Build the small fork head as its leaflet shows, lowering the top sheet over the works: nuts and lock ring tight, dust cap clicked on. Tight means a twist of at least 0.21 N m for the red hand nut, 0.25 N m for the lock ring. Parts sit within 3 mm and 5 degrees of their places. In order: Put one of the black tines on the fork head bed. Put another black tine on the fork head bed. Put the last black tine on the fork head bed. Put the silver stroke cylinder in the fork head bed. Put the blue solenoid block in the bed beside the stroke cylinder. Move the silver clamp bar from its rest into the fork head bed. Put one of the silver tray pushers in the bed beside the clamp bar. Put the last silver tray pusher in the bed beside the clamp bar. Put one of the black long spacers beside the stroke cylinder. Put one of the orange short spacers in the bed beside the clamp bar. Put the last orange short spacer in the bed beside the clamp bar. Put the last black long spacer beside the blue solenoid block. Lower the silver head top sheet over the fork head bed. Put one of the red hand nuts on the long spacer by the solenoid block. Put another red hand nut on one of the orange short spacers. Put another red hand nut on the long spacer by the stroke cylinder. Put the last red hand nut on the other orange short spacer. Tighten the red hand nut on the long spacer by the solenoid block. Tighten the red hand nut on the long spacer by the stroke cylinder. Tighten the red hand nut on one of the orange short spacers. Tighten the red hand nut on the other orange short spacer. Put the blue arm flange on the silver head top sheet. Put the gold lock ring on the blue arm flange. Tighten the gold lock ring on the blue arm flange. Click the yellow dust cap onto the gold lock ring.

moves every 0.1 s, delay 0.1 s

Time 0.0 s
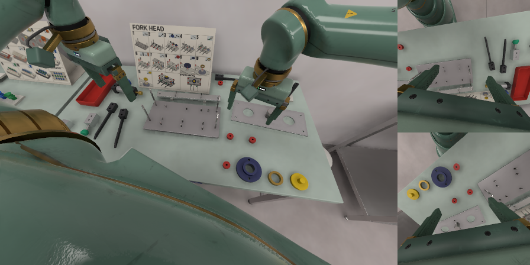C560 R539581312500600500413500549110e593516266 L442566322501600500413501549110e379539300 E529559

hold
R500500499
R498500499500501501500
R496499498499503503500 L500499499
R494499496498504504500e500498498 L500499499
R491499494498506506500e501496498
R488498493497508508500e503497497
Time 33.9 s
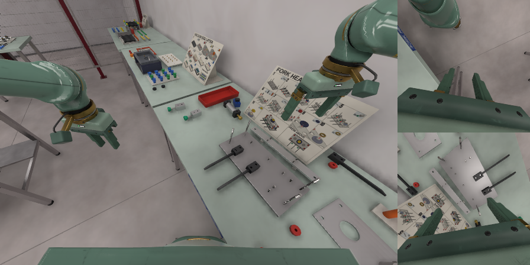C549 R583571324500600500401500486074e627525266 L427590314500600500401500517043e381504268 E500549

R543526496500495500468
R545528496500495500500
R545528496500495500500
R545527496500495499500
R546528496500495499500
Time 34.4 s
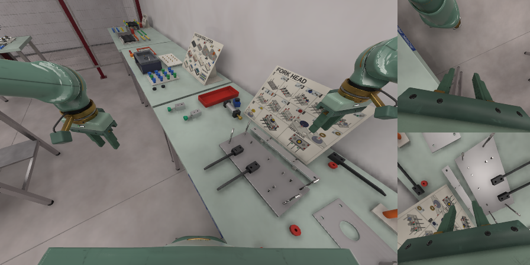C549 R605586322499600500403499477038e634534255 L427590314500600500401500517043e381504268 E500549

R546528496501495500500
R545528497501495500500
R545528497500495499500
R545528497500495499500
R545528497501495500500
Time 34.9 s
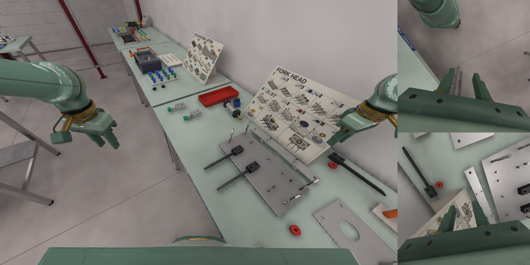C549 R629601320500600499405499468038e636539249 L427590314500600500401500517043e381504268 E500549

R545528496501495500500
R545528496501495499500
R544528497501495499500
R542528498501495500500e496506515
R538528498500496500500
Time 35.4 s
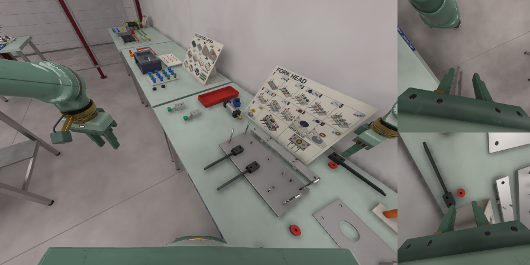C549 R653616318499600500409499459038e635543252 L427590314500600500401500517043e381504268 E500549

R529523499501497499500
R518519499
R508510500
hold
R499500501
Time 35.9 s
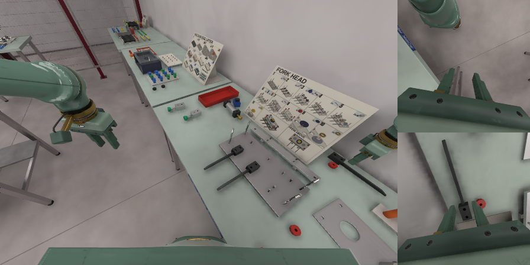C549 R665626317500600500411500455038e632546257 L427590314500600500401500517043e381504268 E500549

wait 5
R500499500
hold
hold
R499499500
hold
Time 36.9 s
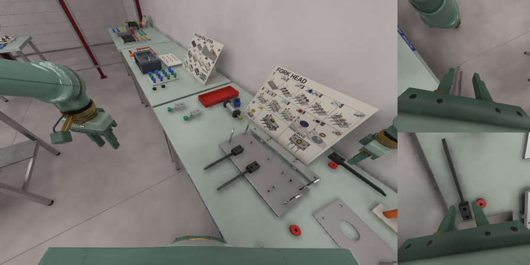C549 R664626317500600500410500456038e632546257 L427590314500600500401500517043e381504268 E500549

Re501506499
hold
Re500510496
R500500500
Re500510498
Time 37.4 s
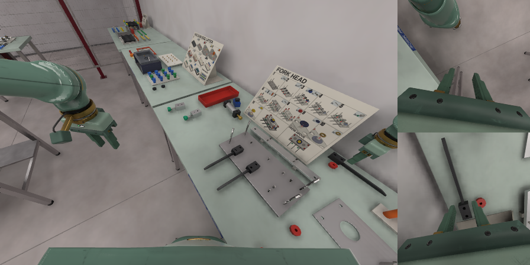C549 R664626317500600500410500456038e633550256 L427590314500600500401500517043e381504268 E500549

hold
R500500499
hold
hold
hold
R502500497504499502500
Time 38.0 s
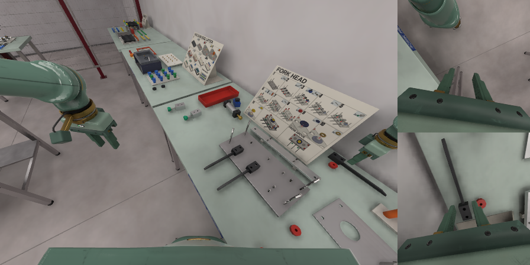C549 R664626317500600500410500455038e633551255 L427590314500600500401500517043e381504268 E500549

R504500494508499505500
R505499491512499507500
R506499489514499508500
R507499489516499509500
R507499489516499509500
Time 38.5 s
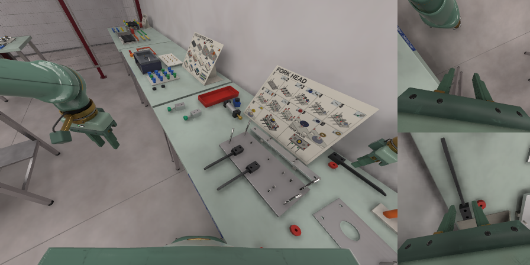C549 R667626313490598518411499454038e636549244 L427590314500600500401500517043e381504268 E500549

R508499489516499508500
R508499489514499508500
R508501489510499506500
R507503490506499503500
R504502494503500501500
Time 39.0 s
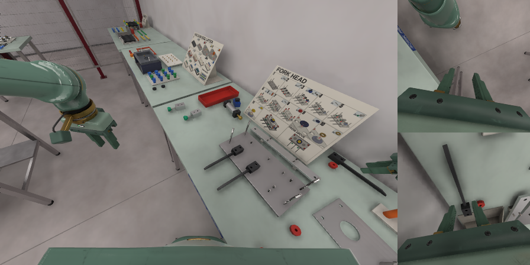C549 R671626308477589540412500452038e637548238 L427590314500600500401500517043e381504268 E500549

hold
R500500499
hold
R499500501499500500510
R493499510497500499500
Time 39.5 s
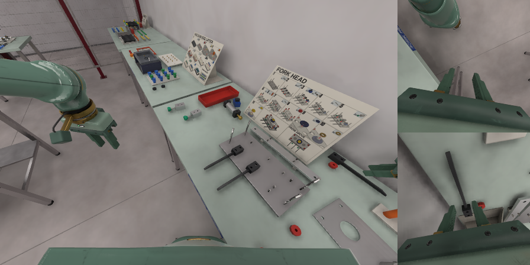C549 R672627306477588542412500452038e637548238 L427590314500600500401500517043e381504268 E500549

R487498521494500497500
R482498531491499495500
R481499535489500494500
R484499530492500495500
R489499522496500496500
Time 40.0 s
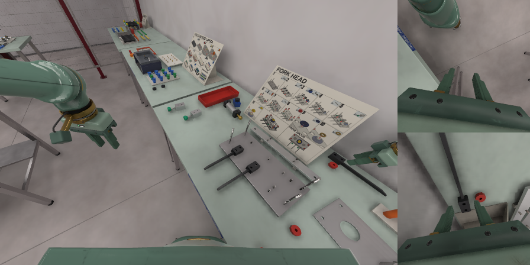C549 R664626320483594529412499452048e635551246 L427590314500600500401500517043e381504268 E500549

R494499511
hold
hold
hold
R499500500
R499505500500500500494
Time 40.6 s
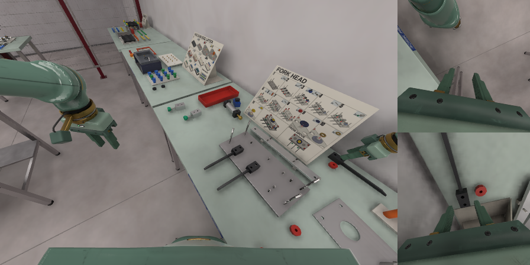C549 R662626324485595527412500452048e634552251 L427590314500600500401500517043e381504268 E500549

R500513499
R500519499
R500520500
R500518499
R500513499
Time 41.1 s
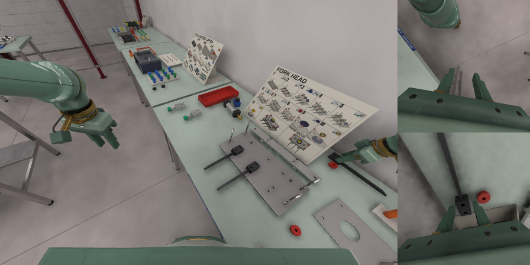C549 R662635324485595527412500452042e632557254 L427590314500600500401500517043e381504268 E500549

R499508499
R500503500
hold
hold
hold
R500499499500500501460
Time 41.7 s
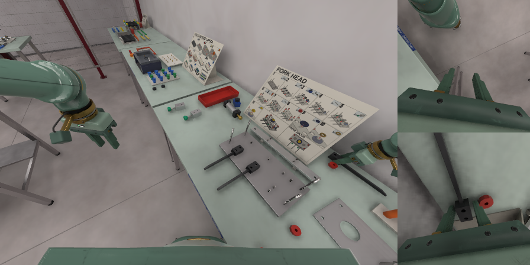C549 R662637324485595527412500452042e631558255 L427590314500600500401500517043e381504268 E500549

R500499499500500501460
R500500500499500500463
hold
R500494500
R500483500500500500500
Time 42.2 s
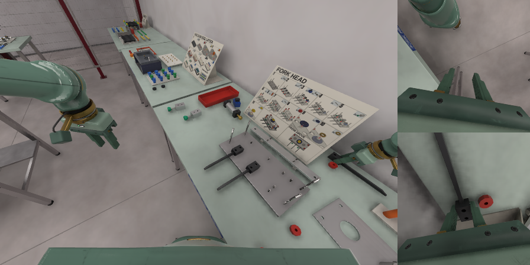C549 R662637324485595526412499452030e631558255 L427590314500600500401500517043e381504268 E500549

R500473500
R500469499
R500477499
R500489500
hold
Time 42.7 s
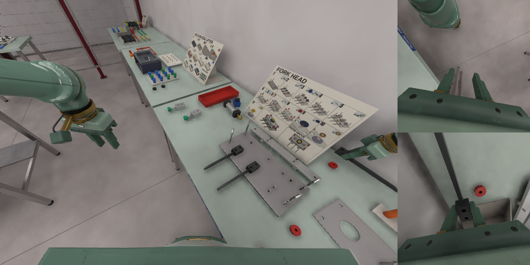C549 R662626324485595526412499452030e634553251 L427590314500600500401500517043e381504268 E500549

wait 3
R500498499
hold
R500498498
hold
R500498499
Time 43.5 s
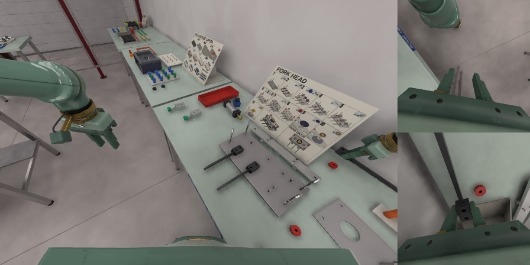C549 R662626324485595527412499452030e634552251 L427590314500600500401500517043e380504268 E500549

hold
R500496500
R499483500
R499467499
R499453499
R498445499
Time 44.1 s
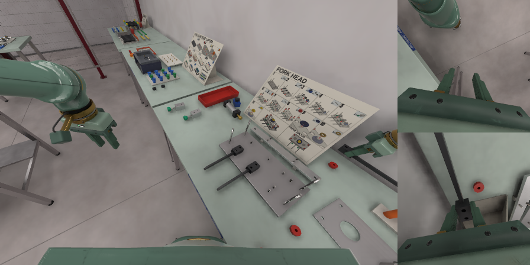C549 R662617324485595526412499452030e635548248 L427590314500600500401500517043e380504268 E500549

R497441499
R496441499
R495441500
R494441499
R491442499
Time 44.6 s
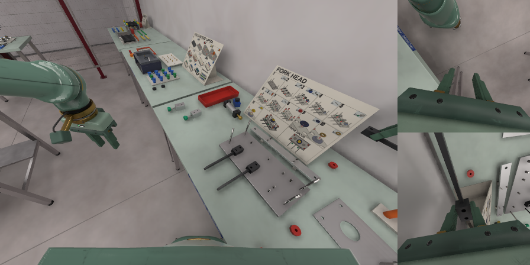C549 R660587324485595526412499452030e636541245 L427590314500600500401500517043e381504268 E500549

R489442499
R485443498
R481445498
R473449497
R465455496
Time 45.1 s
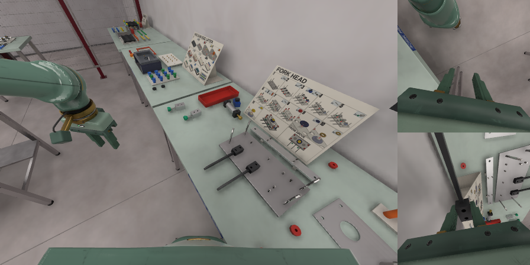C549 R652558323485595527412499452030e636536248 L427590314500600500401500517043e381504268 E500549

R456472494
R449491494500499500500
R450513493
R457530494
R467543495
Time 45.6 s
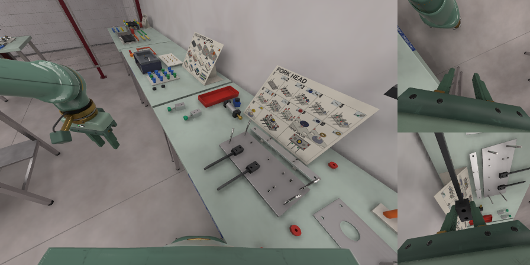C549 R629553320486595527412500452030e637536241 L427590314500600500401500517043e381504268 E500549

R476550496
R483554496
R488555497
R492555498
R495553498
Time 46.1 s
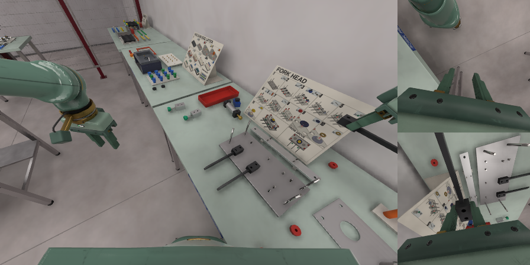C549 R619581319485595527413500452030e638538234 L427590314500600500401500517043e381504268 E500549

R498543498
R499529498
R499515498
hold
hold
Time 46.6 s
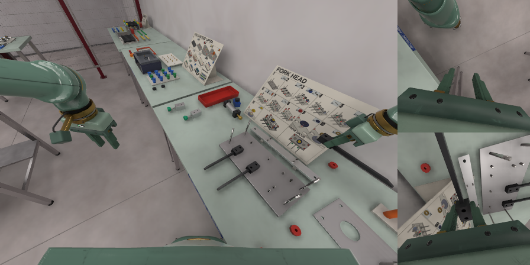C549 R618598319485595527413499452030e638539233 L427590314500600500401500517043e380504268 E500549

hold
B500501498
B501503493
B502506485
B503510477
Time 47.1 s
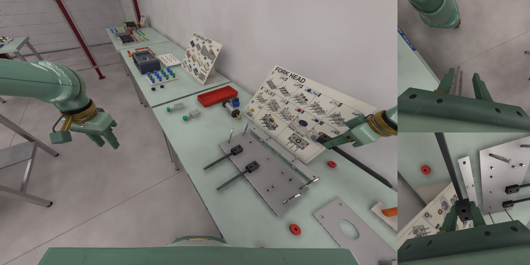C549 R618598319485595527413499451030e638539233 L426590314500600500401500517043e380504268 E500549

B504513469
B505516461
B506520454
B507523447
B508525440
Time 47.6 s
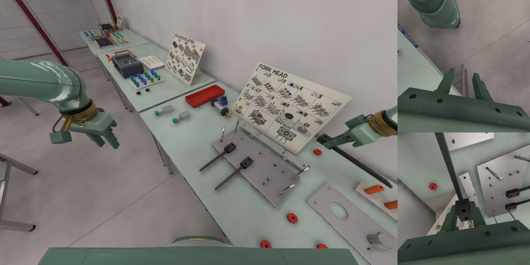C549 R618598319485595527413499451030e638539233 L426590314500600500401500517043e380504268 E500549

B509527435
B509529430
B510531426
B511533422
B512534419
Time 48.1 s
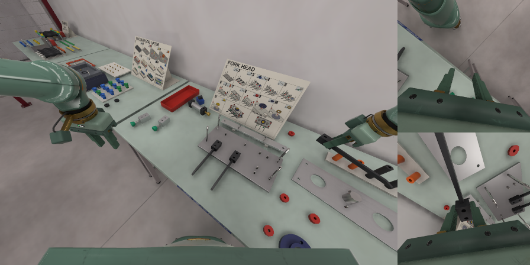C549 R618598319485595527413499451030e638539233 L427590314500600500401500517043e380504268 E500549

B512535416
B512535415
B512535415
B512536415
B512535416
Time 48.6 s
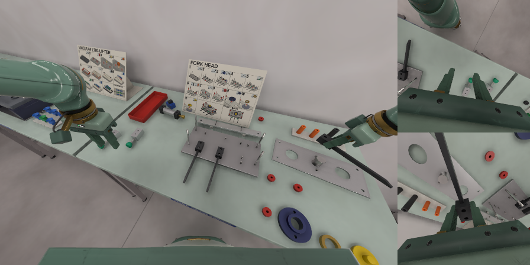C549 R618598319485595527413499452030e638539233 L426590314500600500401500517043e380504268 E500549

B512534418
B512533420
B511532424
B510530428
B509528433
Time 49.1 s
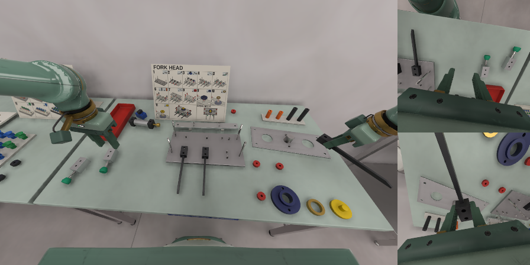C549 R618598319485595527413499451030e639539236 L427590314500600500401500517043e381504264 E500549

B508526439
B507523445
B507520452
B506518459
B504514466
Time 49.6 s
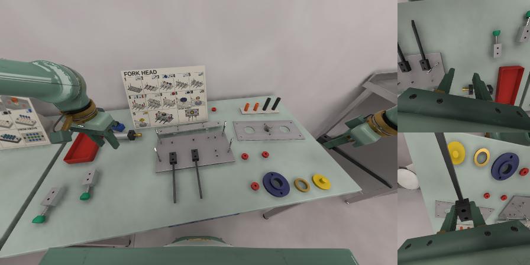C549 R618598319485595527413499452030e638539233 L427590314500600500401500517043e381504268 E500549

B503511474
B502508482
B501504490
hold
hold
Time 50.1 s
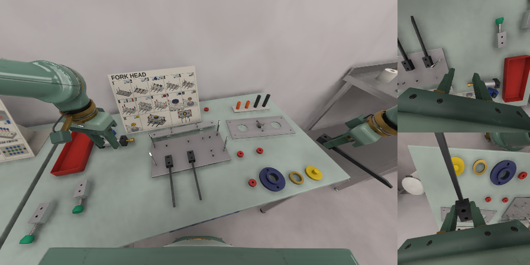C549 R618598319485595527413499452030e638539233 L427590314500600500401500517043e381504268 E500549

hold
hold
R488491501500501500500
R476485502500502500500
R462486504500502500500
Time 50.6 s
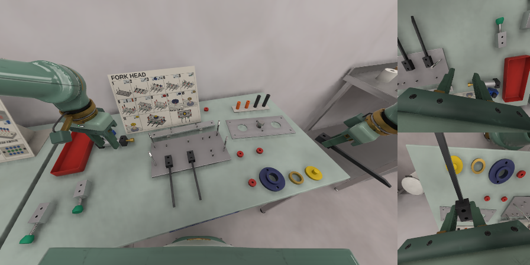C549 R613595319485595527412499453030e638539234 L427590314500600500401500517043e380504268 E500549

R452491505500503500500
R447495505500503500500
R446496506500503500500
R446497506500503500500
R446498505500503500500
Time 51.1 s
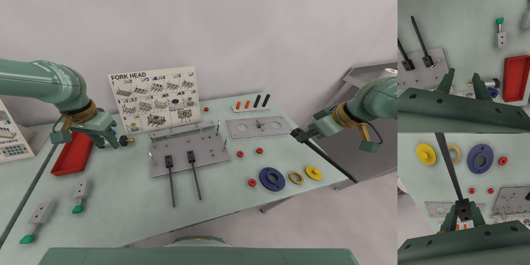C549 R586592323487595528409500458030e635544249 L427590314500600500401500517043e381504268 E500549

R447499505500503501500
R446499505500503501500
R447498505500503500500e477505544
R446498505500503500500e472504545
R446498506500503500500e469501544
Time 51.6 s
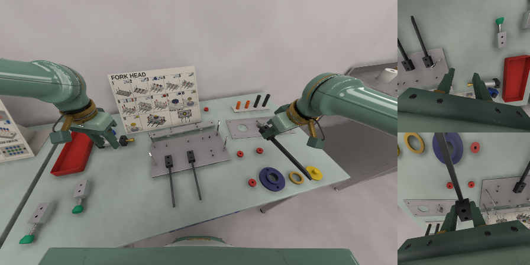C549 R558592326489595528407500464030e624549272 L427590314500600500401500517043e381503268 E500549

R446499505500503501500e465501542
R447501505500503501500
R448506504500503500500
R451514504500503500500
R455524504500503501500
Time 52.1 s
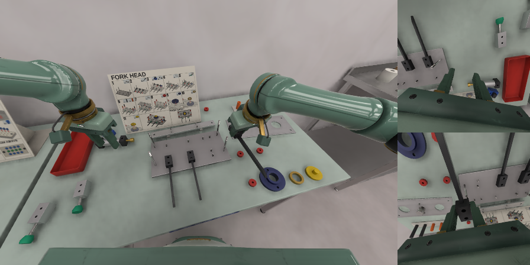C549 R530596330491595529405500469030e604550292 L427589314500600500401500517043e381503268 E500549

R464535503500503501500
R474542502500503500500
R483546501500503500500
R489547500500503501500
R496538499
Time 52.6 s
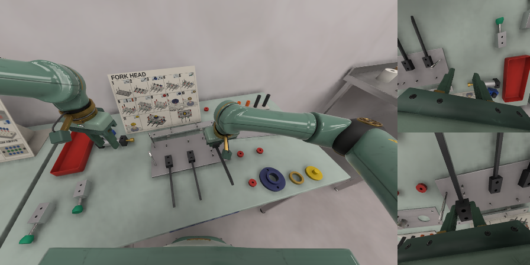C549 R517618331492595530403500475030e591564296 L427589314500600500401500517043e381503268 E500549

R500527499500501500500
R501513499
hold
R501499499
hold
hold
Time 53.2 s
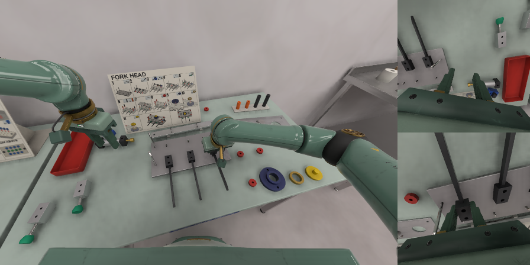C549 R517626331492595530403500476030e590569294 L427589314500600500401500517043e381503268 E500549

hold
hold
R501499500
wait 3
R501502498499501500500
R501507498
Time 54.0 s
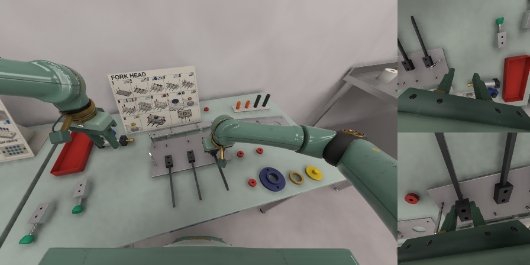C549 R517626331492595530403500476030e590569294 L427590314500600500401500517043e381503268 E500549

R501509499
R500507499
R500506499
R500507499
R500509498
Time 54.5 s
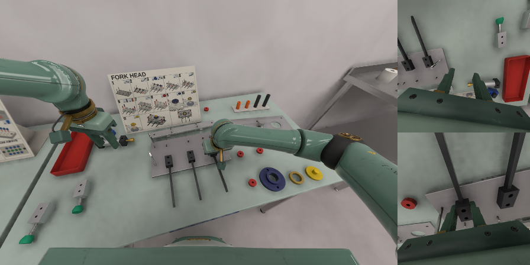C549 R517631331492595530403499477030e589572293 L427590314500600500401500517043e381503268 E500549

R500508498
hold
hold
hold
R501500499500500500514 L493505507500508500509
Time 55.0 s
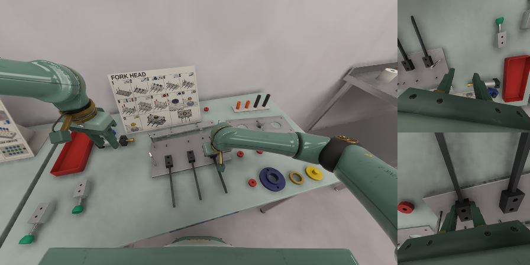C549 R517634331492595530403499477030e589573292 L427590314500600500401500517043e381503268 E500549

R501498499500500500513 L485512515500516500500
R500487499 L478519522500523500500
R502473499499500499500 L474521527500528500500
R512464496497501499500 L473522529500530500500
R525462492495502499500 L473523529500530500500
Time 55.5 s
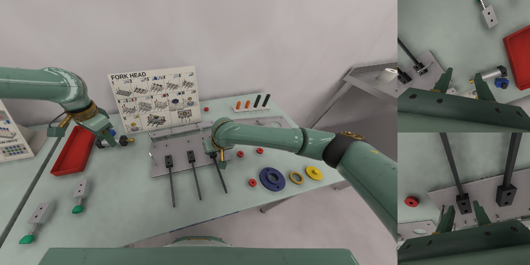C549 R519624330493596529403500477043e592567294 L416599326500600499417500556052e379514272 E500549

R537465488493502499500 L473523529500530500500
R543470486493502498500 L472523529500530499500e507513515
R546473485493502498500 L472523529501530499500e510511517
R547475484493502498500 L473522530501530500500e512513518
R547475484492502498500 L474523529501530500500e513521519
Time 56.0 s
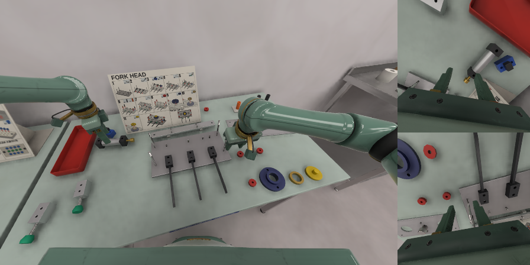C549 R538610324496598519402499481043e606557289 L402610340501600499454501589052e381521279 E500549

R546476484492502498500 L476524526501528500500e517515521
R547475484492502498500 L482522520501520500500e524505524
R547475485493502498500 L489516513501511500500e525499521
R546475485493502498500 L494507507502505501500e516496513
R543477485493502499500 L497502502
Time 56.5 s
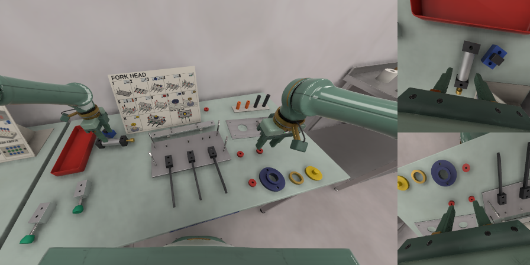C549 R564595315499600506401500484043e625544272 L392622351500600499489501599052e393527291 E500549

R534482488494502499500
R524487492496502499500 L500499500
R513493495497501499500
R505498498
hold
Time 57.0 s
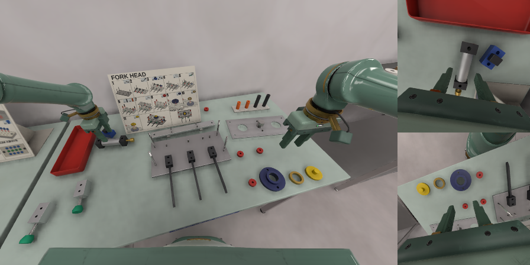C549 R575589311499600500401499487043e629541264 L392621351500600500489500599052e393526291 E500549

hold
hold
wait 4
L500486500e495495495
L501472497e487490488
L503463486e480481478
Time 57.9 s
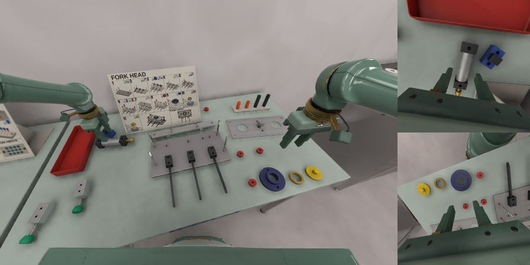C549 R575590311500600499401500487043e629540264 L392618351500600500489500599052e390524289 E500549

L506462473e480471472
L509465463
L511470457
L512474454
L513475453
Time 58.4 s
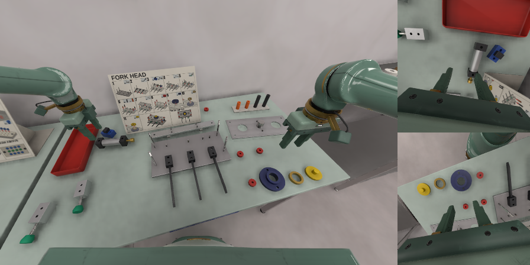C549 R575590312500600499401500487043e629541265 L397600335500600501489499599052e380509271 E500549

L513476452
L512476452
L512477453
L511478456
L509482465
